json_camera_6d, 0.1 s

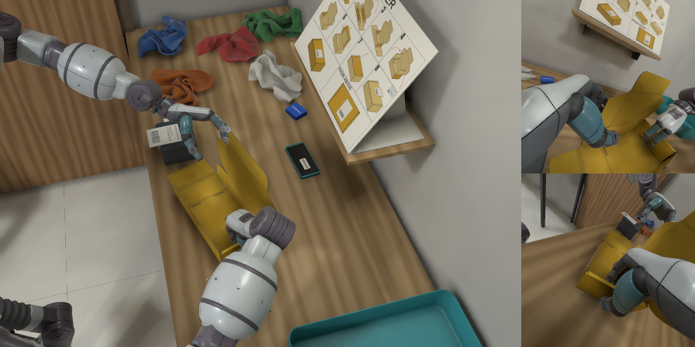R -50 197 1392, 1 63 78, -51 -67 54, 26, tips 22 36 152, 29 81 154, 6 84 153. L -141 -68 1462, 38 92 -6, -92 37 -14, 57, tips 22 -19 153, 30 -96 155, 6 -96 154. Base. Camera 1239, 0 -63 -78
{"right": {"position": [-0.050, 0.197, 1.392], "rotation": [-0.858, 0.405, -0.317, -0.514, -0.665, 0.542], "gripper": 0.026, "thumb": [0.022, 0.036, 0.152], "index": [0.029, 0.081, 0.154], "middle": [0.006, 0.084, 0.153]}, "left": {"position": [-0.141, -0.068, 1.462], "rotation": [0.102, -0.111, -0.989, -0.918, 0.373, -0.137], "gripper": 0.057, "thumb": [0.022, -0.019, 0.153], "index": [0.030, -0.096, 0.155], "middle": [0.006, -0.096, 0.154]}, "base": [0.000, 0.000, 0.000]}

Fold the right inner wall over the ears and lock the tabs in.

{"right": {"position": [-0.049, 0.202, 1.395], "rotation": [-0.858, 0.404, -0.318, -0.514, -0.665, 0.541], "gripper": 0.009, "thumb": [0.022, 0.043, 0.151], "index": [0.029, 0.076, 0.153], "middle": [0.006, 0.081, 0.153]}, "left": {"position": [-0.141, -0.068, 1.462], "rotation": [0.102, -0.111, -0.989, -0.918, 0.373, -0.137], "gripper": 0.057, "thumb": [0.022, -0.019, 0.153], "index": [0.030, -0.096, 0.155], "middle": [0.006, -0.096, 0.154]}, "base": [0.000, 0.000, 0.000]}
